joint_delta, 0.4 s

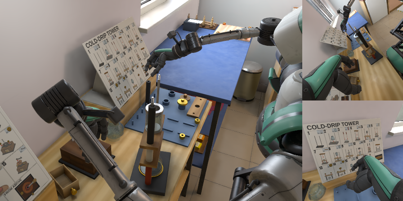R joints 110 72 -109 113 52 -47 107, 582 -260 1027, 36 49 -80, 81 -59 0, 21, tips 15 22 124, 15 72 126, 6 43 74, -10 41 66, -21 39 59. L joints 72 60 -39 87 106 -97 -50, 490 298 1100, 0 0 -100, -21 98 0, 66, tips 15 -6 124, 24 -86 125, 6 -87 126, -10 -40 66, -21 -39 60. Torso joints 269. Base. Camera 186 704 1565, 31 -78 -55, -92 -40 4

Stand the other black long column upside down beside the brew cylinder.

R457484458373500593457501t500500500i500500500m500500500r500500500l500500500 L498500500500500501499500t500500500i500500500m500500500r500500500l500500500 T501 B500500500
